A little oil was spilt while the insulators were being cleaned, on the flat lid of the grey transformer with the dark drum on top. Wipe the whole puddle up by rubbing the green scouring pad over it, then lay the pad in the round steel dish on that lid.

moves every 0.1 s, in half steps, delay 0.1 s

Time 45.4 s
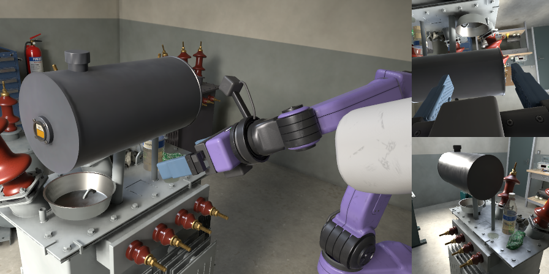C522 R494566385432551553442507419094e591531390

hold
R502506511495504502500
R505516527485508507500
R509530550472514511500
R513542571462522516500
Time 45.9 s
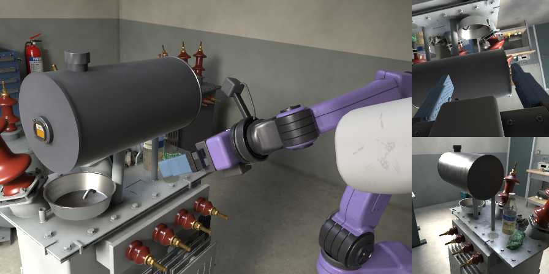C522 R495568389432552551439498421094e592531391

R515550588452530521500
R517556600447536523497
R517558606444538524500
R516556608444540524500
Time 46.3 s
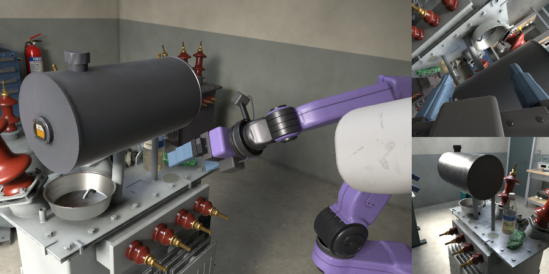C522 R498580410435560546426461446091e600533395

R516554608443542522500
R516552608444544520500
R513550609446546521500
R513548611447548521497
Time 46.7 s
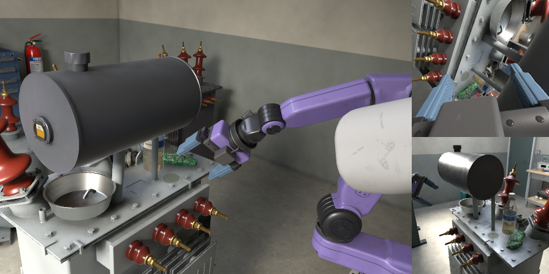C522 R501592434438569539425435495091e600532397

R513546611448548519500
R511544610446550519500
R508542612448550519496
R506542613453550519500
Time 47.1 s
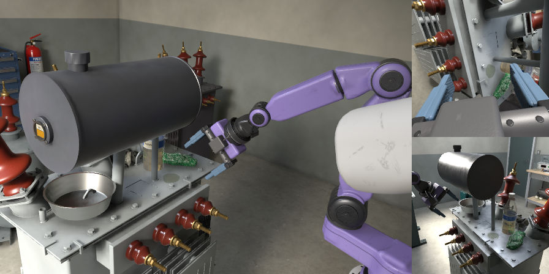C522 R503602459441574532444434549087e591528411

R504542612455548520500
R500542611459546519500
R496540609461542520500
R493540606463538520497
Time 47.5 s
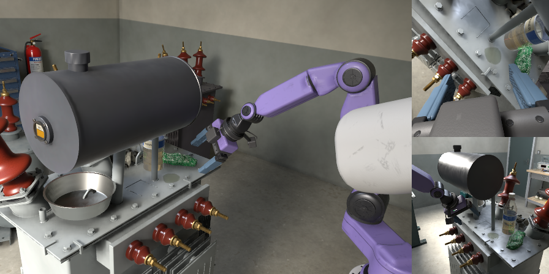C522 R503612484441576528476451584087e584532432

R491540605467536520500
R489538605470534519500
R487538604472532519500
R484536601473530522500
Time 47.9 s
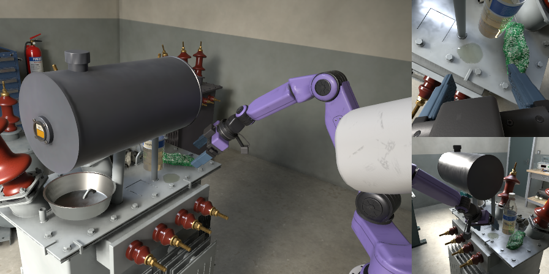C522 R501621507437574525507474596084e578543450

R484534596475528521500
R486532591478524520500
R486526574481518517500
R490518552487514512500
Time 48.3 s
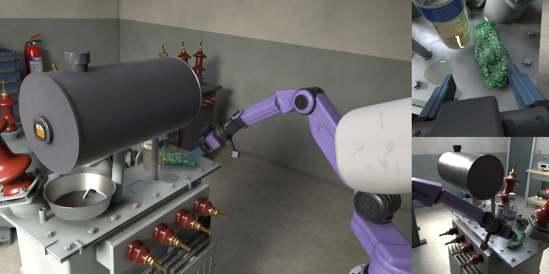C522 R498629528432569524529495596084e573557465

R492508527493508506500
R497502509
hold
hold
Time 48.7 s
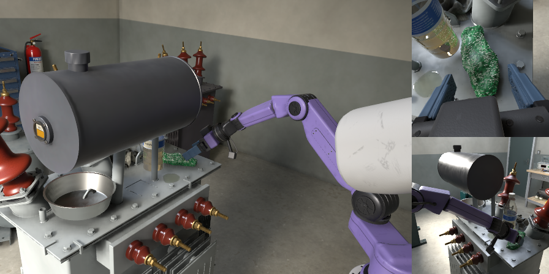C522 R496631533430567525533500594084e571563470

R497502501
R492514504
R489526507
R486532508
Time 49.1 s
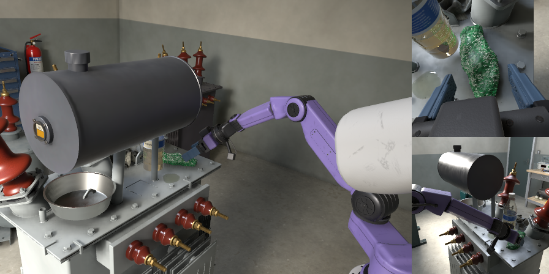C522 R495633534430567525533500594084e570564470

R487536506
R490532505
R492522504
R497512501
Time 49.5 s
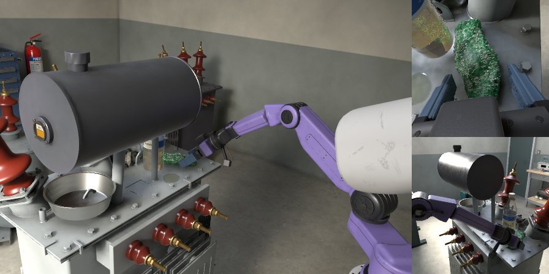C522 R493641535430567525533500594084e568570473

hold
R500502500
R500502500500500500460
R500502500500500500460
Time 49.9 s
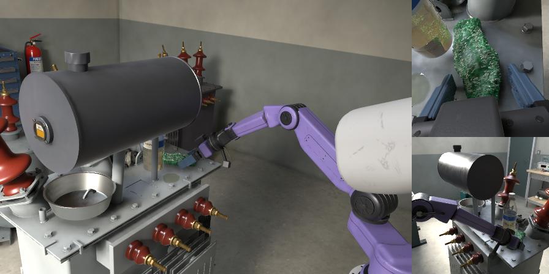C522 R493641535430567525533500594084e567571473

R500504500500500500460
hold
R500504500500500500460
R500504500500500500490
